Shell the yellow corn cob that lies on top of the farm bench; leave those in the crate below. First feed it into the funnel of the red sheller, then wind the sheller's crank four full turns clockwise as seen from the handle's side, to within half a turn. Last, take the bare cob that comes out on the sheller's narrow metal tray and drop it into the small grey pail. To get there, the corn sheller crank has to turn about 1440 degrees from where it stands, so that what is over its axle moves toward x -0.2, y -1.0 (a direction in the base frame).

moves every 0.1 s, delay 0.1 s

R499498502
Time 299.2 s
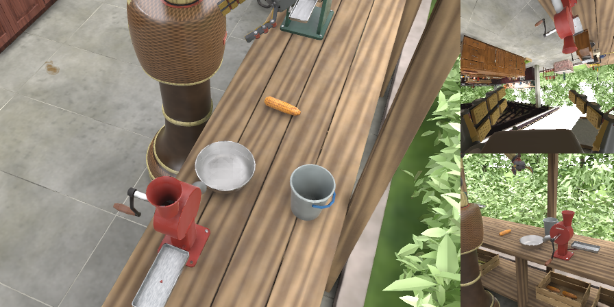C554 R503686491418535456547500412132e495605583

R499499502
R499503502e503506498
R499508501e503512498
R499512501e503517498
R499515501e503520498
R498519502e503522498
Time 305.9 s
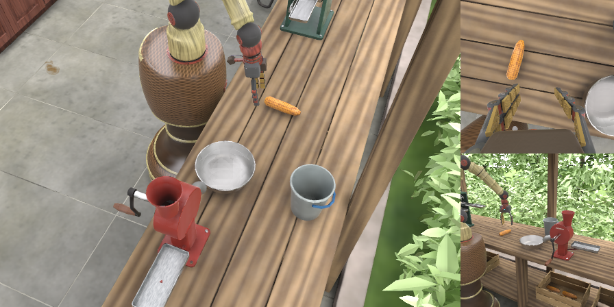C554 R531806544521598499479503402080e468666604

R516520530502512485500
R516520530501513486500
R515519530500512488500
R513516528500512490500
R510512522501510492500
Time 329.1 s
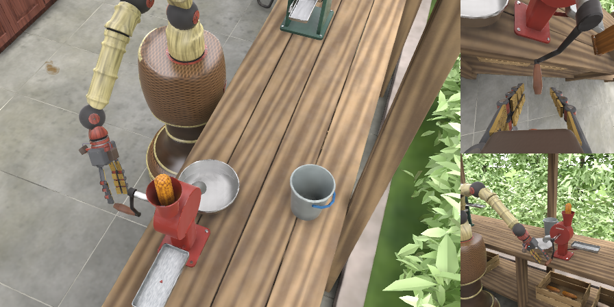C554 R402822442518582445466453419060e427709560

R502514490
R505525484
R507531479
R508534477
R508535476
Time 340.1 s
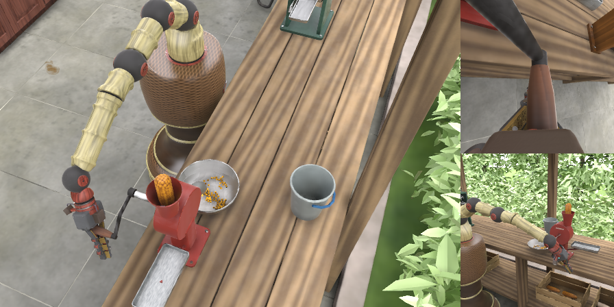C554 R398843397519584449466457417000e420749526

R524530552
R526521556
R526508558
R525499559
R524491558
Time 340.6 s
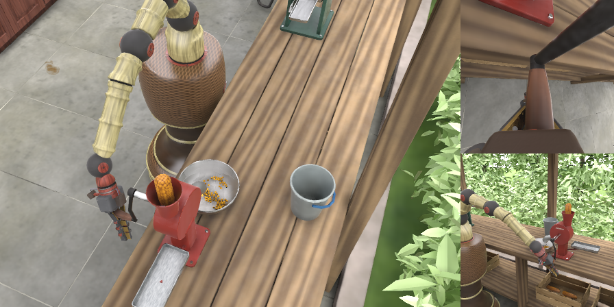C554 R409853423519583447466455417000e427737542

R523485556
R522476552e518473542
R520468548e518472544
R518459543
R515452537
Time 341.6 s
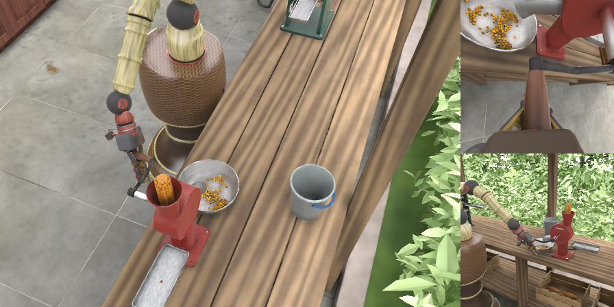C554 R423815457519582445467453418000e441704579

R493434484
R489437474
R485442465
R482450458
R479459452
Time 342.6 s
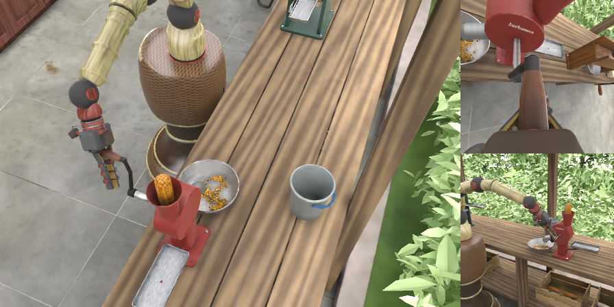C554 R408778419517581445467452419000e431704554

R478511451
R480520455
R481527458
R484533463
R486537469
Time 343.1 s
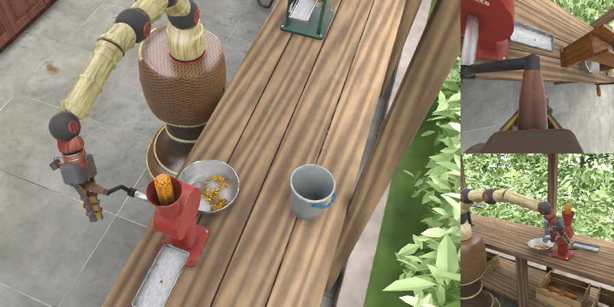C554 R399788397517583446468453418000e423725532

R491531479
R496519490
hold
hold
hold
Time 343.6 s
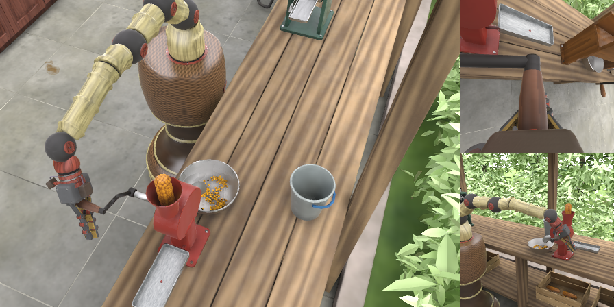C554 R396796392517582446468453418000e421733527

hold
hold
hold
R497520494
R495537488
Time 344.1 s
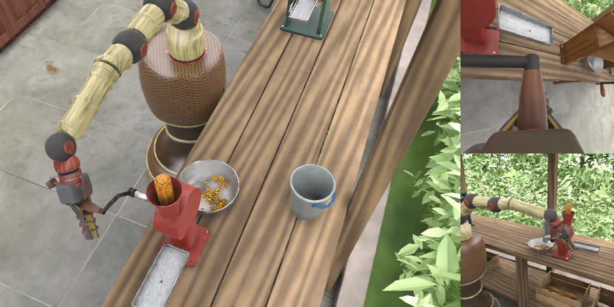C554 R396796391517582445468452418000e421735526

R494555487
R497565491
R501567500
R505564510
R510561520
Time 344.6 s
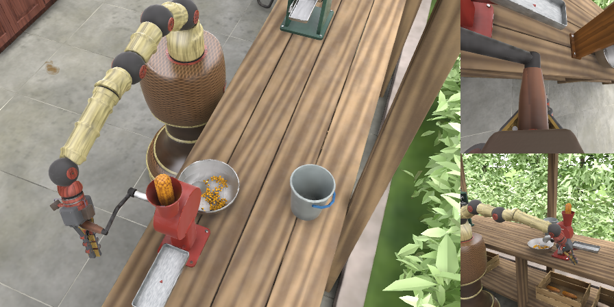C554 R394823388518583448467455417000e419751521

R513559527
R517553534
R520548542
R523538549
R525528554
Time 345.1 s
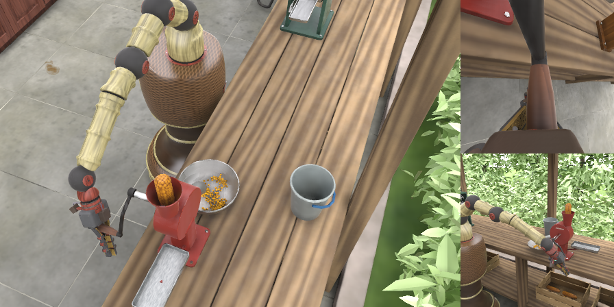C554 R400848403519584449466457416000e422748530

R526516557
R526505559
R525496559
R524490557
R522481554
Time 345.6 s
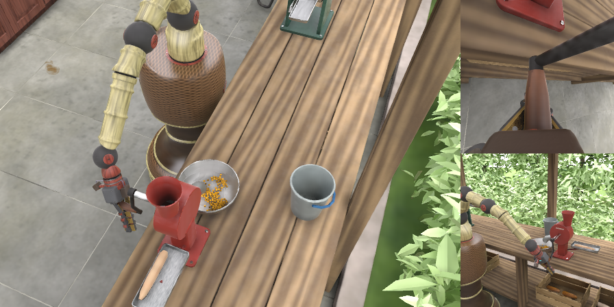C554 R413851431519582446466454418000e430734550

R520475548
R518468542
R516461537
R513454531
R511448525
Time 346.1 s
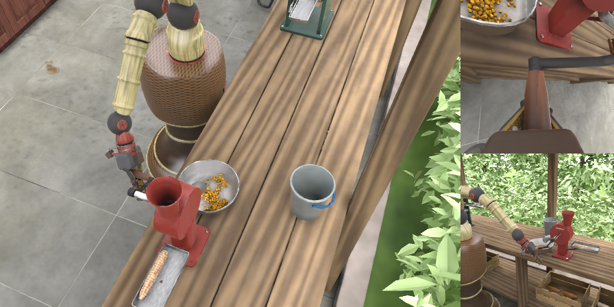C554 R421834452518582445466453419000e438716570

R507444516
R504442508
R500441499
R496440490
R492443481
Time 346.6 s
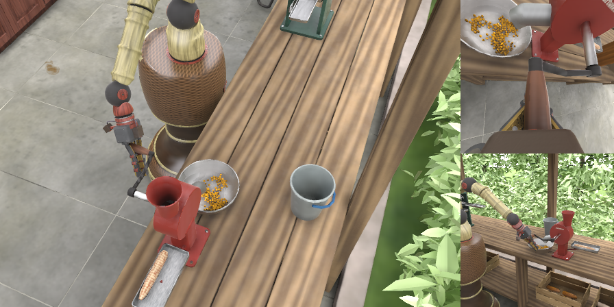C554 R423805455517581444466452419000e442701581

R489448474
R486453468
R483458463
R481465457
R480473454
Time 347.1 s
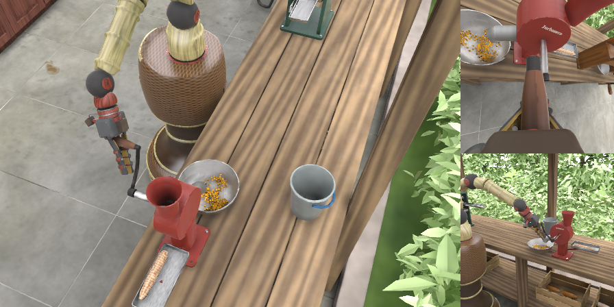C554 R415782438518582446466453418000e437697570

R479482451
R479490450
R479500450
R480507452
R481515456
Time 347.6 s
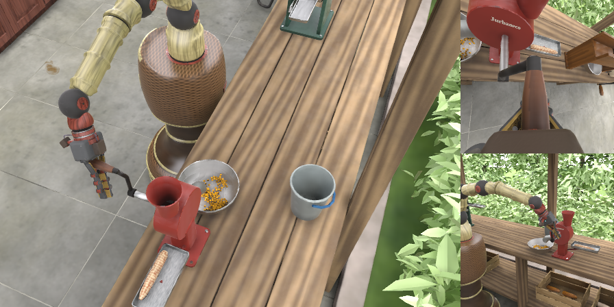C554 R404780411518583447467454418000e428710546

R483521459
R485528463
R486534466
R488539471
R490544476
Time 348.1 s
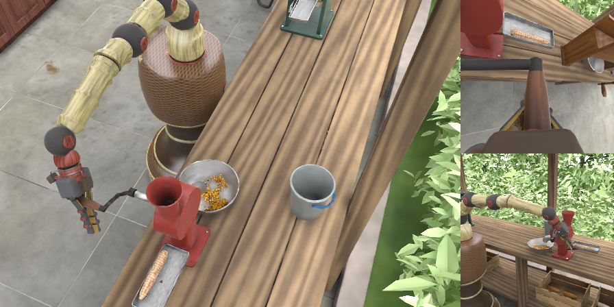C554 R396797392518583447467454418000e421734527

R493547483
R496549490
R499552499
R503555509
R507551518
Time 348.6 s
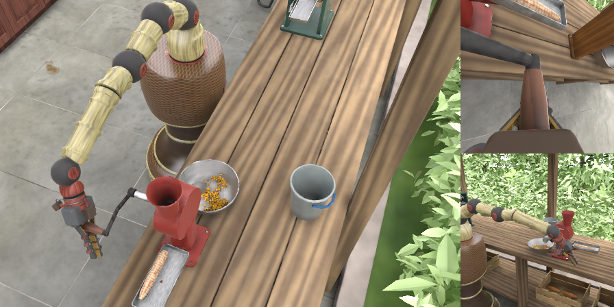C554 R394826388518582445466453418000e419751523

R510547524
R514544532
R516540538
R518531543
R520524548
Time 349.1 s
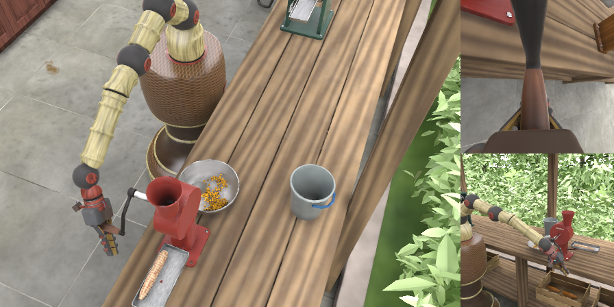C554 R401848404518582445466453419000e423748532

R520516547
R519509544
R513503531
R506500515
hold
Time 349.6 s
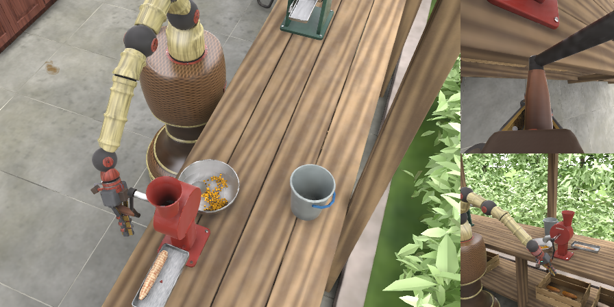C554 R409853422517582445466452419000e427740543

R500500500
hold
hold
hold
R501497501
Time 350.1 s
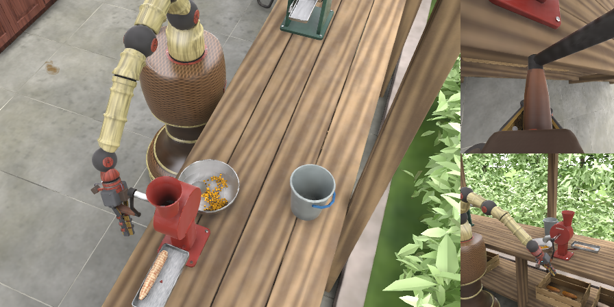C554 R409853422518582446466453418000e427740543

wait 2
R500498501
hold
R500498501500500500540
R500498501500500500540
R500498501500500500540
R501498501500500500540
R501498501500500500540
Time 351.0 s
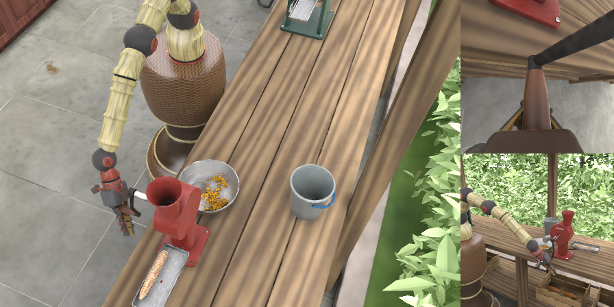C554 R409853422518582446466453418000e427740543

R501498501500500500540
R500498501500500500537
hold
hold
hold
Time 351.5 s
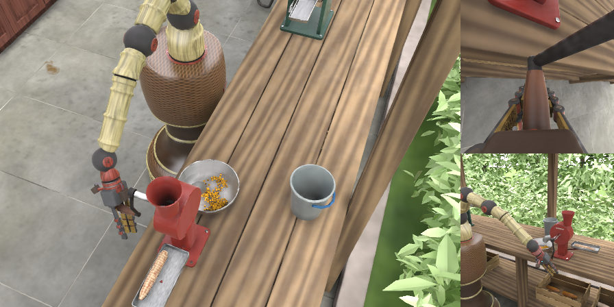C554 R409853422518582446466454418040e427740542

hold
hold
R500497502
R499491506
R497483511
R495472517
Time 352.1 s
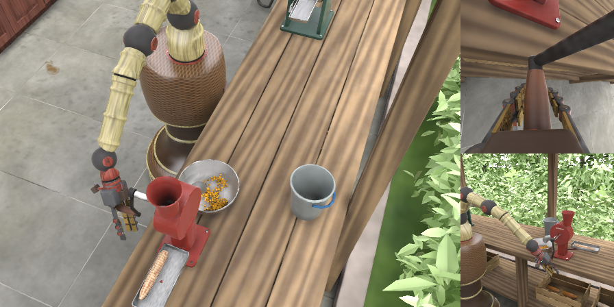C554 R408851423518582446466454418046e427737545

R493465523
R492459526
R491456528
R490453526501501499500
R489453517501503497500
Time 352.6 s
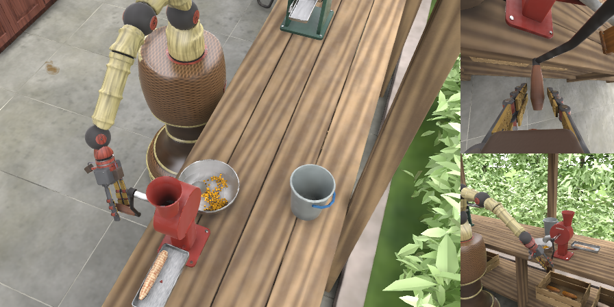C554 R404832435518582445466453419046e428721558

R488459493502507494500
R488468470503511491500
R492480454504514489500
R496485450503515489500
R503486452503515489500
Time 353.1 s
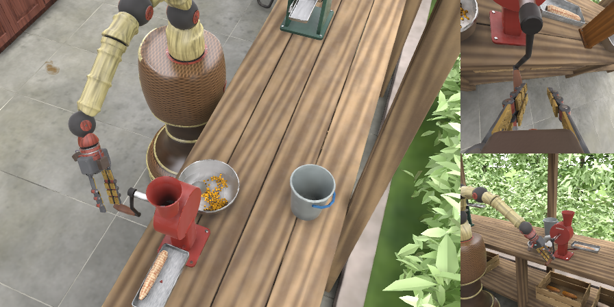C554 R398816424520582446446463424046e424720548

R509482455502515489500
R515479456501515489500
R520479456501515490500
R524481456501515490500
R527483456501514490500
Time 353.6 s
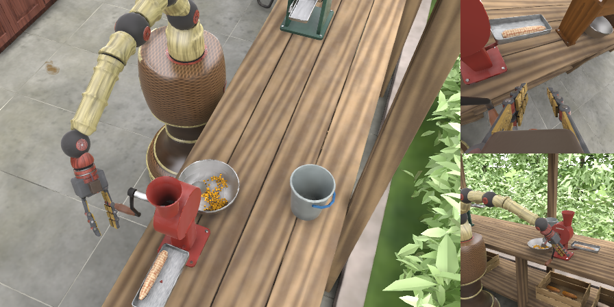C554 R405808400521580444422479441046e425726533

R530485457500514490500
R531487460500515490500
R533489464500516490500
R532490469500516490500
R532493474499515490500
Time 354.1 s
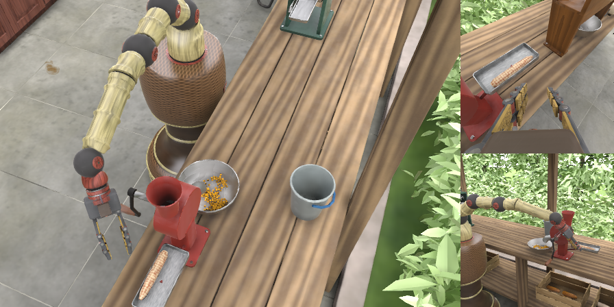C554 R420802379520578441407497464046e432736520

R532495479499514490500
R531498484500512491500
R528499488500510493500
R523502492499506496500
R517502495499503498500
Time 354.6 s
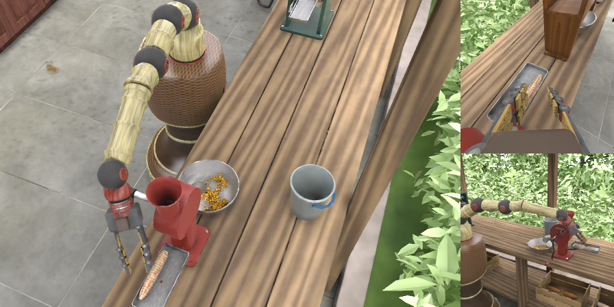C554 R436801368518576437402511485046e440741516

R508501499
R502498501
hold
R499498503
hold
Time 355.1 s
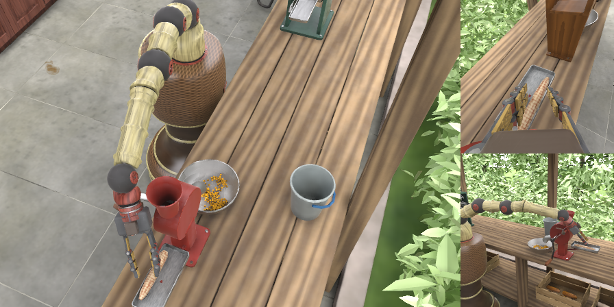C554 R440802367518575437402512487046e442742515

hold
R498499503
hold
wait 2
R502503501
R505508499499500500500
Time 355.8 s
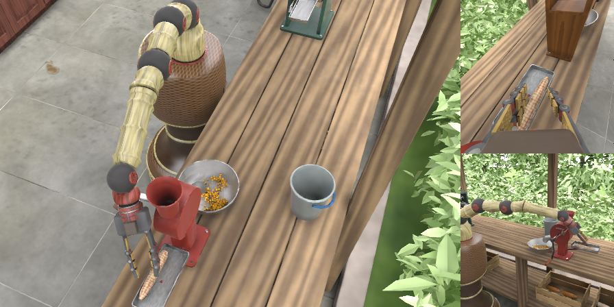C554 R439803367518575437402512486046e442743515

R505513498
R503513498
R501510500
R501506501
R504499500
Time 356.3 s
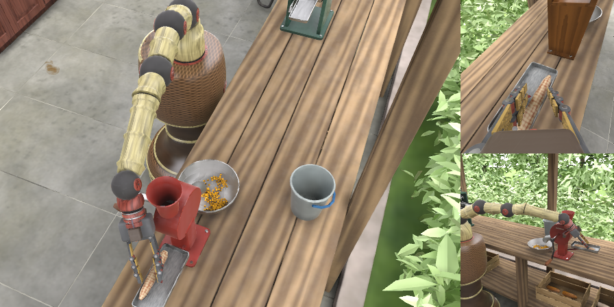C554 R441809365518575436402512486046e442748513

R508499498
R511502496499499497500
R514505495498498494500
R516508493497497493500
R520510492497497493500
